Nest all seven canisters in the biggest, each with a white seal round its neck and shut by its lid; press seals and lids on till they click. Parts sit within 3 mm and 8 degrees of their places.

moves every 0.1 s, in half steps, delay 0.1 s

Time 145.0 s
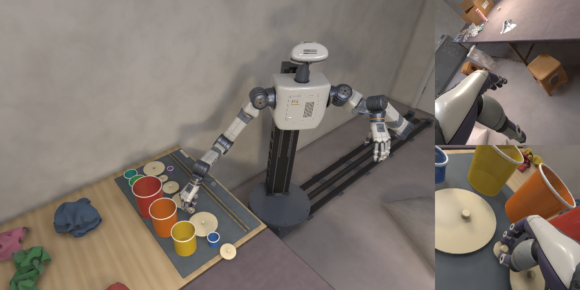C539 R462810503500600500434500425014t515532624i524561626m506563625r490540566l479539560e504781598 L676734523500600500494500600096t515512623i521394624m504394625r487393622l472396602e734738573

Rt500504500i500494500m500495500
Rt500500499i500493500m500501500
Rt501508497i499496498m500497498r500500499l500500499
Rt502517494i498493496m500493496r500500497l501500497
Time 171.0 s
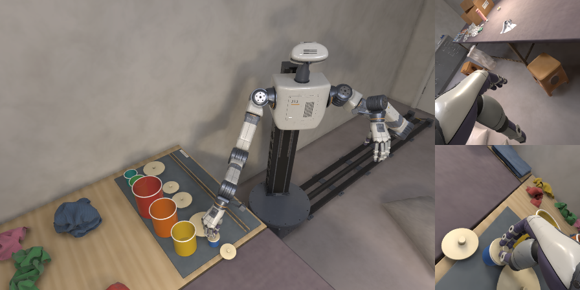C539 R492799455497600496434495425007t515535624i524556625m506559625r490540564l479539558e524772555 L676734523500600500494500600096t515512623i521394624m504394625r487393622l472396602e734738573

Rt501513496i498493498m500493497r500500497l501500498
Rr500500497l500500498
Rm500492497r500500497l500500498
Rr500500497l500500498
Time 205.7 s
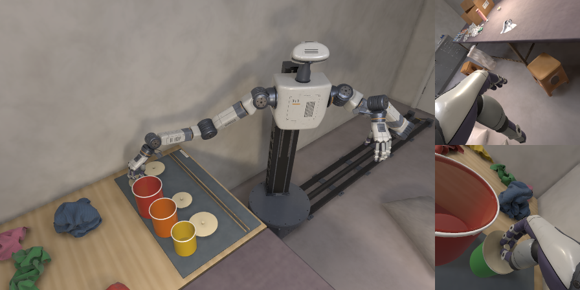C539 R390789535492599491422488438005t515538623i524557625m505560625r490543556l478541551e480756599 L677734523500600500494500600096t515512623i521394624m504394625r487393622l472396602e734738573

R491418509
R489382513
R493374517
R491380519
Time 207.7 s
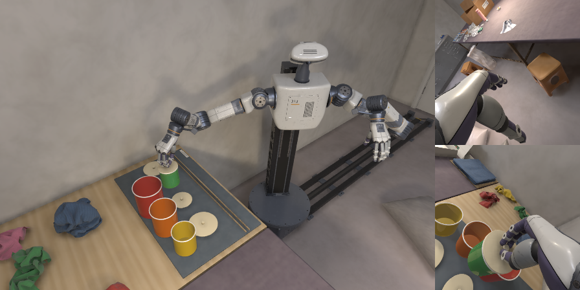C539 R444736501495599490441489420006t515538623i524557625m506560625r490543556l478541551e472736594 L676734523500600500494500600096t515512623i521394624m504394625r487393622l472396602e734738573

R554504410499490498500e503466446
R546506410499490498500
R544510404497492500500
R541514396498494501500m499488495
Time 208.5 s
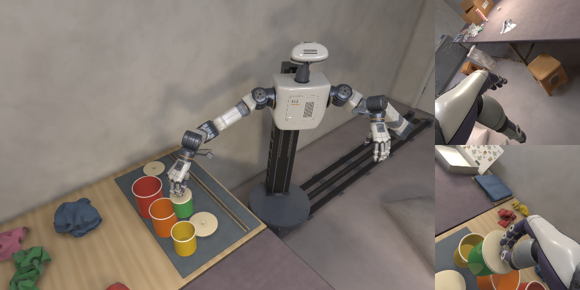C539 R460743461496599490448489415006t515538623i524557625m505560625r490543556l478541551e486734560 L676734523500600500494500600096t515512623i521394624m504394625r487393622l472396602e734738573

R505556435
R499554464
R497544482
R497526495
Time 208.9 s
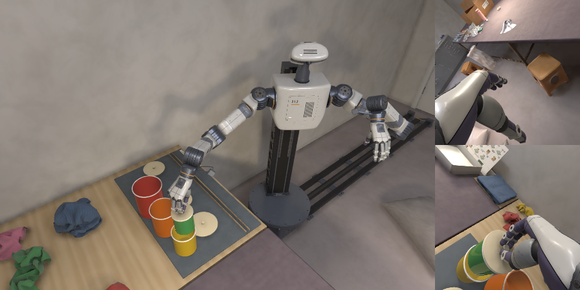C539 R461752451496599490448489415006t515538623i524557625m505560625r490543556l478541551e492735553 L676734523500600500494500600096t515512623i521394624m504394625r487393622l472396602e734738573

hold
hold
hold
hold
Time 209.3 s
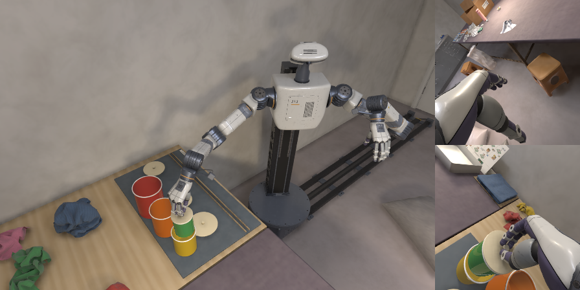C539 R461754451495599489448489416006t515538623i524557625m505560625r490543556l478541551e492736553 L676734523500600500494500600096t515512623i521394624m504394625r487393622l472396602e734738573

hold
hold
hold
hold
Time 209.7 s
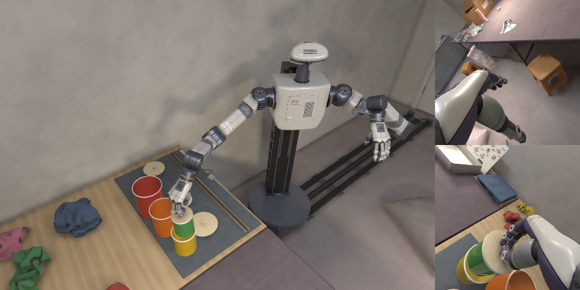C539 R461754451496599489448489416006t515538623i524557625m505560625r490543556l478541551e492736553 L676734523500600500494500600096t515512623i521394624m504394625r487393622l472396602e734738573

R500504500502498503500
R500514500506498505500
R500538500507500507500i499493498
R500560500
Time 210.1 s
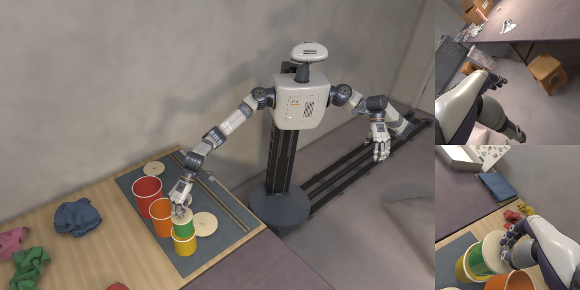C539 R461756451493599492449490415006t515538623i524557625m505560625r490543556l478541551e493736553 L676734523500600500494500600096t515512623i521394624m504394625r487393622l472396602e734738573

R500578500502500503500
R500582500
R500582500
R500578500
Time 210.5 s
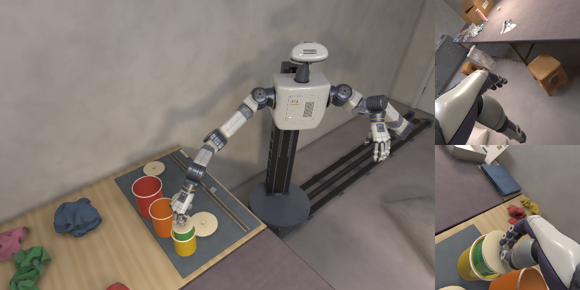C539 R460774451491599494449490415006t516538623i524557625m505560626r490543556l478541551e494743555 L676734523500600500494500600096t515512623i521394624m504394625r487393622l472396602e734738573

R500562500
R500546500
R498530501
R501522502
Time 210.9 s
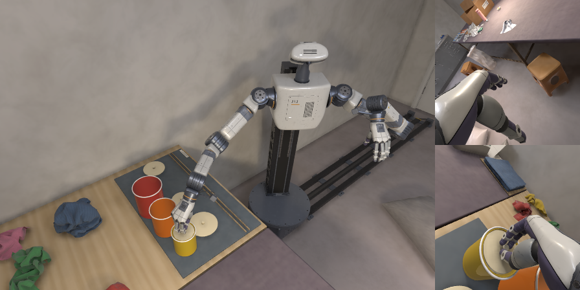C539 R460785451491599494449490415006t516538623i524557625m505560626r490543556l478541551e496747555 L676734523500600500494500600096t515512623i521394624m504394625r487393622l472396602e734738573

hold
hold
R500498500
hold
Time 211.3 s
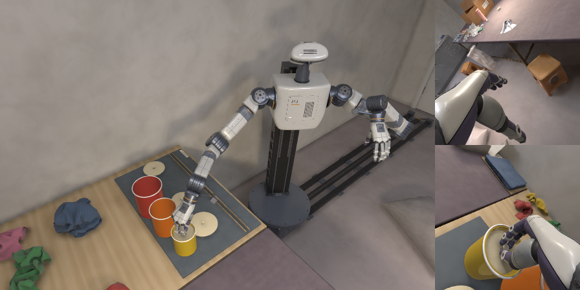C539 R461787451491599494449490415006t516538623i524557625m505560626r490543556l478541551e496748556 L676734523500600500494500600096t515512623i521394624m504394625r487393622l472396602e734738573

hold
hold
Rt501517493m500490495
Rt500508498i499497499m500495498
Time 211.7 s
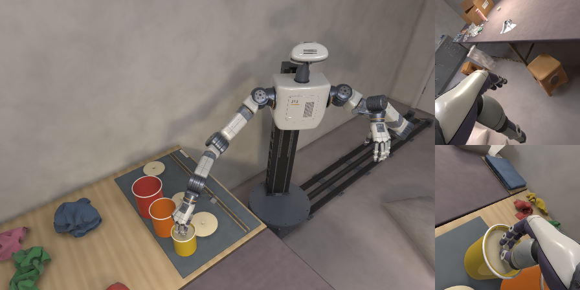C539 R460787451491599494449490415006t516538623i524557625m505560626r490543556l478541551e496748556 L676734523500600500494500600096t515512623i521394624m504394625r487393622l472396602e734738573

Rt500499500i500501500m500501500
Rt500498500i500503500m500503500
Rt500496500i500505500m500504500
Rt500491500i500510499m500508499r500499502l500499502
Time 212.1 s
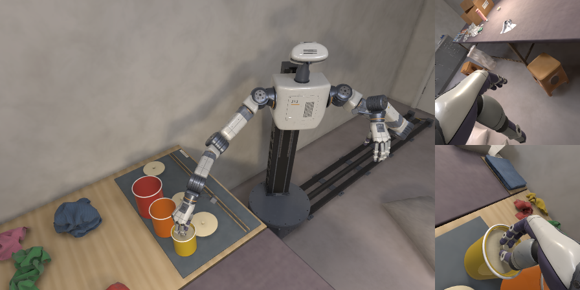C539 R461787451491599494449490415012t515535624i524560625m505563626r490543556l478541551e496747556 L676734523500600500494500600096t515512623i521394624m504394625r487393622l472396602e734738573

R500500500i500508500m501506500r500498506l500498505
Rt500494500m501502500r500499504l500499504
Ri499501500r500497504
Rr500498504l500500502
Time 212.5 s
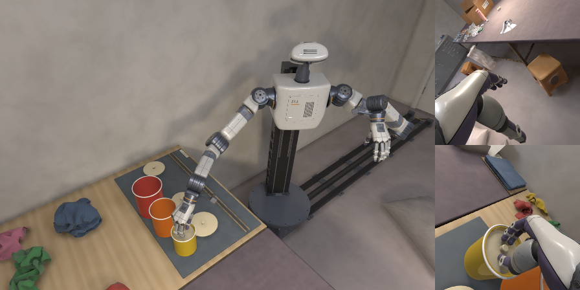C539 R460786451491599494449490415026t515527624i524568625m506568625r490541561l478540555e496747555 L676734523500600500494500600096t515512623i521394624m504394625r487393622l472396602e734738573

Rt500499501
R500488500
R500472500r500500502l501500502
R505460521499502498500
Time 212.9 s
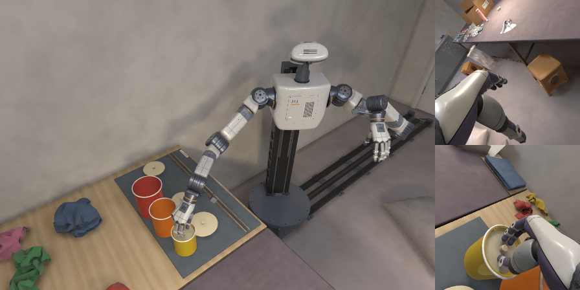C539 R461784451491599494449490415027t515526625i523568625m506568625r490539565l478540557e496747555 L676734523500600500494500600096t515512623i521394624m504394625r487393622l472396602e734738573

R514462551498502497500r500501501e455506557
R518476580495504493500l500500501
R518494600492506489500l500499501
R511512608490508485500
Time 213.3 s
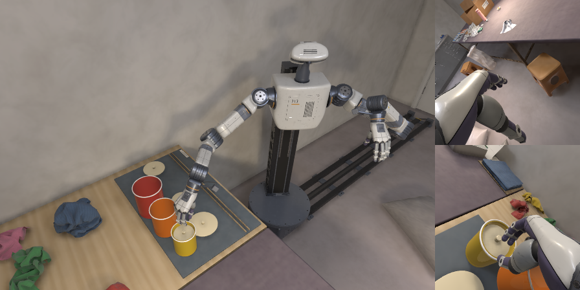C539 R464779465495599490446489417027t515526625i523568625m506568625r490540566l479539559e485749572 L676734523500600500495500600096t515512623i521394624m504394625r487393622l472396602e734738573

R505518610491508487500
R497522606493508487500
R493524601496508491500e466486608
R484526598498508494500e488510600
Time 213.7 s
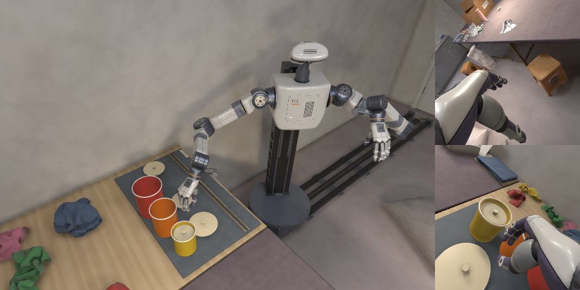C539 R464783486501599484440488421027t515526625i523568625m506568625r490540566l479539560e476747596 L676734523500600500495500600096t515512623i521394624m504394625r487393622l472396602e734738573

R477530598500506497500e500520593
R467536598506508501500
R460540595506508505500
R454546590509506509500
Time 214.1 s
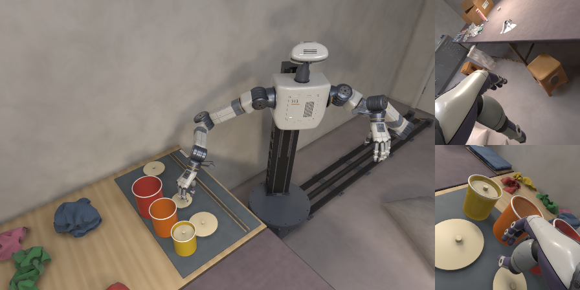C539 R459790506500599486436489424027t515526625i523568625m506568625r490540566l479539560e477752615 L676734523500600500494500600096t515512623i521394624m504394625r487393622l472396602e734738573

R451552579510504510500
R455560564509504509500
R463568548507504507500
R474566529
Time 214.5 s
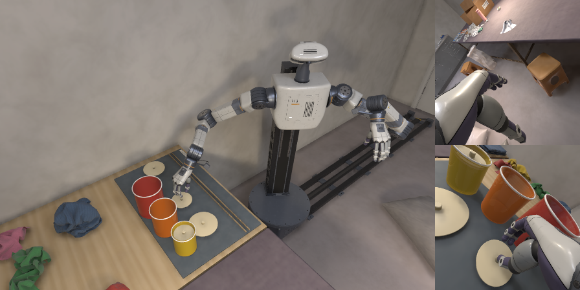C539 R449802520494599491434490425027t515526625i523568625m506568625r490540566l479539560e481756625 L676734523500600500494500600096t515512623i521394624m504394625r487393622l472396602e734738573

R487550509
R496532501
R500514497
hold
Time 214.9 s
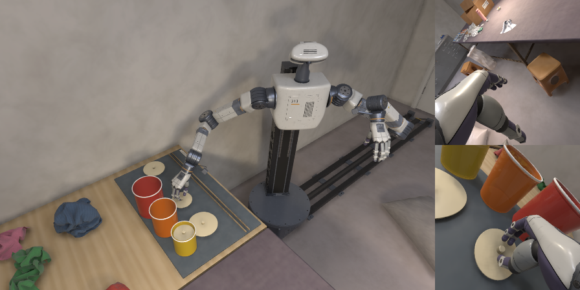C539 R448809521494599492434490425027t515526625i523568625m506568625r490540566l479539560e483758625 L676734523500600500494500600096t515512623i521394624m504394625r487393622l472396602e734738573

hold
hold
R502506499t500506500i500496501m500495500
R503512498500502503500e500502497
R503512498t500506500i500495500m500495500e500502497
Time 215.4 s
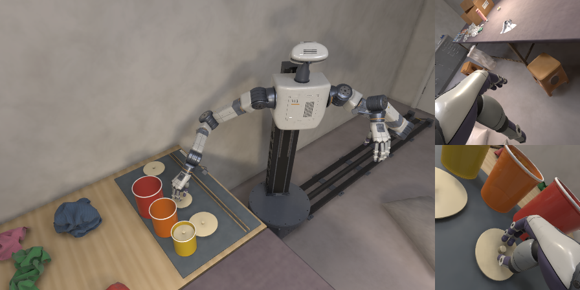C539 R448810521493599492434489426019t515530625i524565626m506564626r490540566l479539560e483758625 L676734523500600500494500600096t515512623i521394624m504394625r487393622l472396602e734738573

Rt500505500i500493500m500495500e499500498
Rt500505500i500494500m500495500
Rt500505500i500494500m500494500
Rt500500499i500493499m500499499
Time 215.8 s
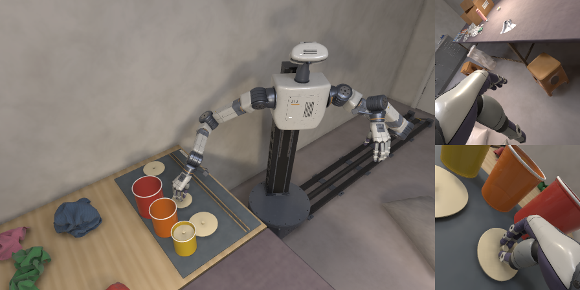C539 R448811521492599492434489426010t515534625i524558626m506560626r490540566l479539560e483758625 L676734523500600500494500600096t515512623i521394624m504394625r487393622l472396602e734738573

Ri500493499m500500499
Rt500510497i499497499m500495498
Rt502522493i498494497m500490496r500500497l501501498
Rt503525491i498492496m500489495
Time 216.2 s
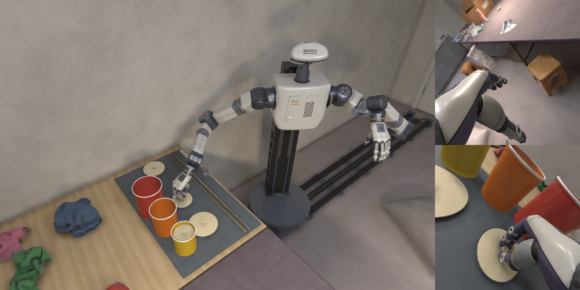C539 R448811521492599492434489426007t515535624i524556626m506559626r490540565l479539559e483758625 L676734523500600500494500600096t515512623i521394624m504394625r487393622l472396602e734738573

Rt502523492r500500497l501500497
Rt502522492m499488495r500500497l500500498
R502492499r500500497l500500498
R508476497r500500497l500500498
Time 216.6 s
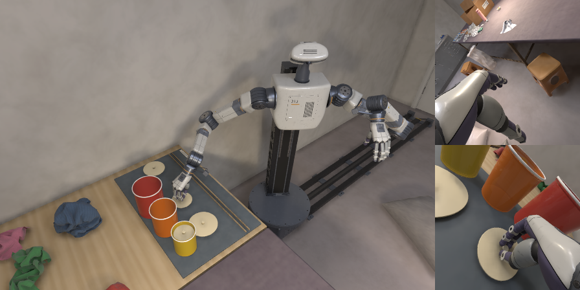C539 R448810521492599492434489426006t515536624i524555625m507559626r490540561l479540556e483758625 L676734523500600500494500600096t515512623i521394624m504394625r487393622l472396602e734738573

R525460487500498500500
R552448473m499487494r500501497l500501498
R572442456500496500500
R578440444500494500500t503521492l500501498
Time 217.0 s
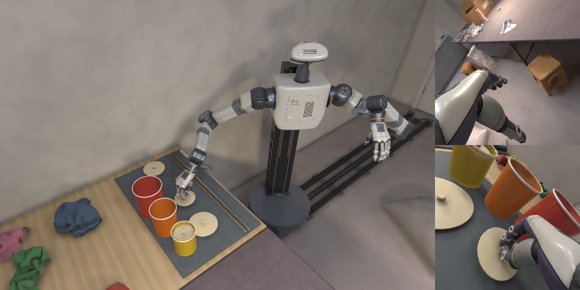C539 R457801516492599492435489425006t515536624i524555625m507559626r490541558l479540553e481757622 L676734523500600500494500600096t515512623i521394624m504394625r487393622l472396602e734738573

R575440436500494500500t503524491i497490496m499486493r499501498l500501498
R568440429499494498500t503526489i497488495m499484492
R559440421499492498500t504529487i497487494m498483491r500501499l500501499
R550442412499492498500r500502499
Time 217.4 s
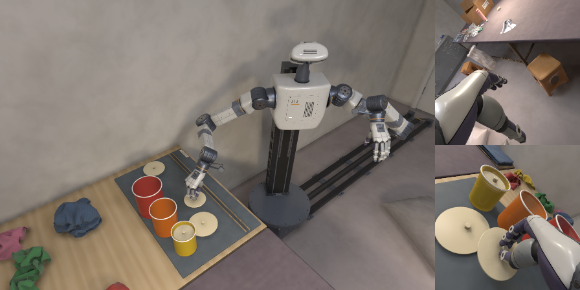C539 R471789501493599491438488422006t516536624i524555625m507559626r490542556l478542551e478754607 L676734523500600500494500600096t515512623i521394624m504394625r487393622l472396602e734738573

R536446406500492500500t503526490i497489496m499485493
R522450400499492498500t502519492i498493497m501488494
R504454396499492498500t501521492i498491497m501487494
R489460392499492498500t501524490i497489495m500485492
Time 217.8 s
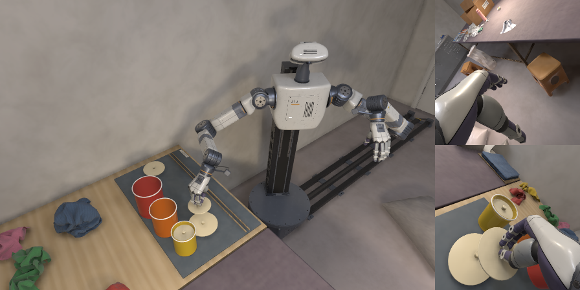C539 R476779482494599491443489419005t517537624i524555625m505559626r490543556l478542551e481753587 L676734523500600500494500600096t515512623i521394624m504394625r487393622l472396602e734738573

R472468392497492500500t501526489i497488495m500484492
R459480394497492500500t501528488m499483491
R447492402
R441502414498496501500
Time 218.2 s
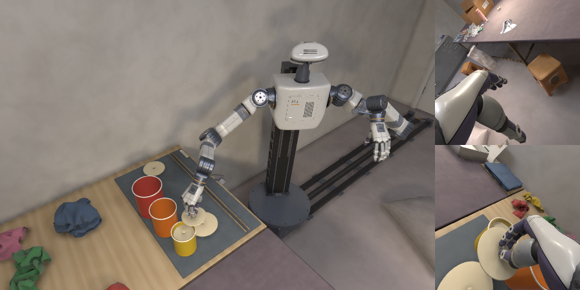C539 R468774460495599491447490416004t517537624i525554625m506559626r490543556l478542551e489750566 L676734523500600500494500600096t515512623i521394624m504394625r487393622l472396602e734738573

R450510437
R464518460497498502500
R478518479
hold
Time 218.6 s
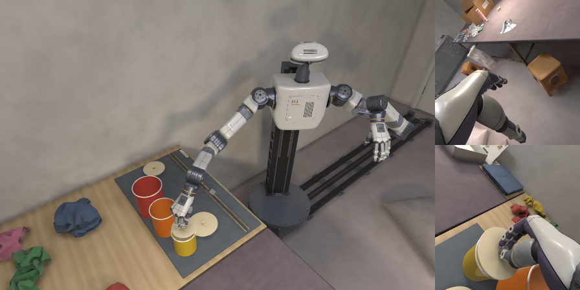C539 R460777451495599490448489415004t517537624i525554625m506559626r490543556l478542551e494746556 L676734523500600500494500600096t515512623i521394624m504394625r487393622l472396602e734738573

R496502498
hold
hold
R501508502502500499500
R502516503503500498500t500527488
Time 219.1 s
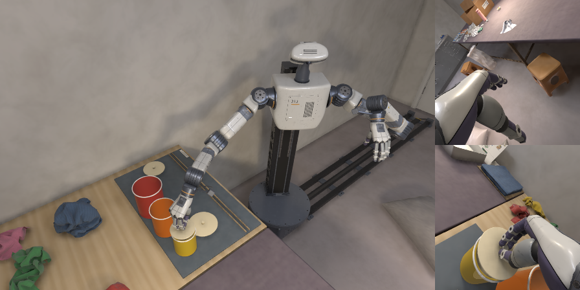C539 R460777451494599489448488415004t517537624i525554625m506559626r490543556l478542551e495746556 L676734523500600500494500600096t515512623i521394624m504394625r487393622l472396602e734738573

R502522503
R501520502
hold
R500504500
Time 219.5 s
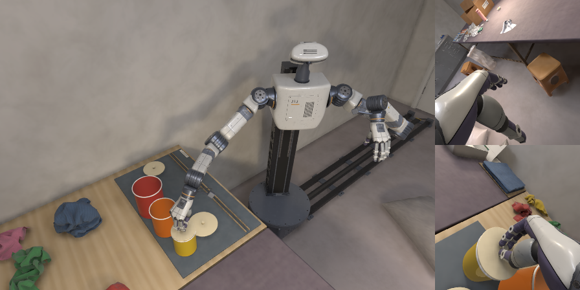C539 R460781451495599491448490415004t517537624i525554625m506559626r490543556l478542551e495747556 L676734523500600500494500600096t515512623i521394624m504394625r487393622l472396602e734738573

hold
hold
R500510500
R500522500
R500532500
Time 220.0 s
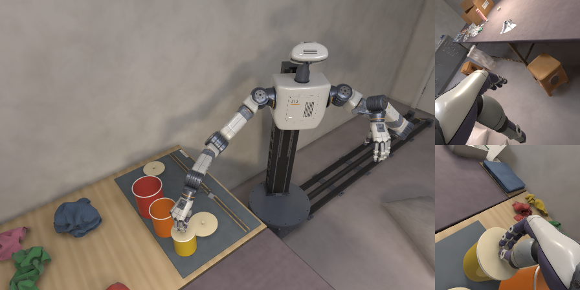C539 R460782451495599490448489415004t517537624i525554625m505558625r490543556l478542551e495747556 L676734523500600500494500600096t515512623i521394624m504394625r487393622l472396602e734738573

R500544500
R500554500503500498500t499526488m500482490
R500562500t502528487i496488495m500485493
R497564500
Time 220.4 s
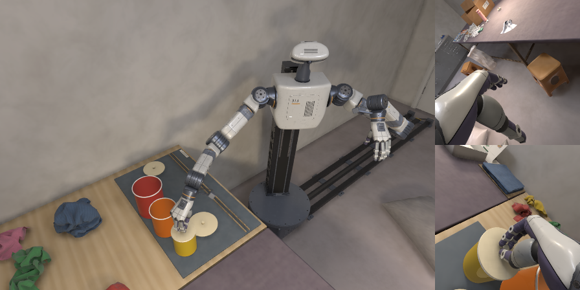C539 R460782451495599488448487415003t516539624i525554625m503559625r490543556l478542551e496748556 L677734524500600499494500600096t515512623i521394624m504394625r487393622l472396602e734738573

hold
hold
R497560495
hold
R497550495
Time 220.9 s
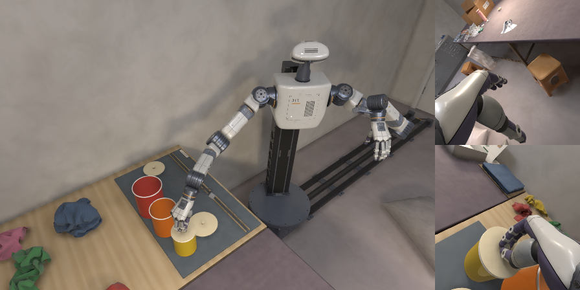C539 R460783452495599488448487416001t516541623i525553625m505561626r490543556l478542551e496748556 L677734524500600499494501600096t515512623i521394624m504394625r487393622l472396602e734738573

R497534495
R498504494
R503464490
R508422484
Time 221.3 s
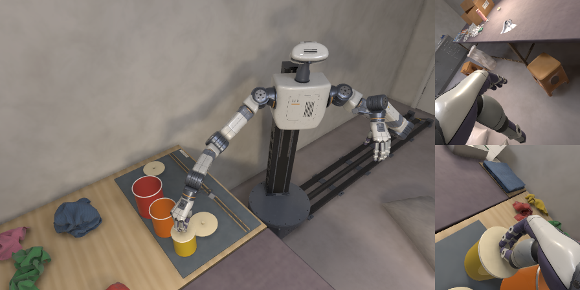C539 R460783451496599491448490415001t516541623i525553625m505562626r490543556l478542551e496748556 L676734523500600500494500600096t515512623i521394624m504394625r487393622l472396602e734738573

R519386482t502523489
R519374489
R511378495
R490388507t505523490m499479490
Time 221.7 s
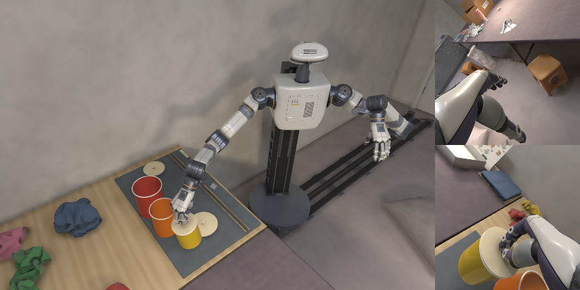C539 R463758448496599491448490415001t514542623i524551624m506564628r490543556l478542551e496738550 L676734523500600500494500600096t515512623i521394624m504394625r487393622l472396602e734738573

R470400527e478454504
R452416549t506523489i497492496m499478488e463464524
R436440568
R425466578
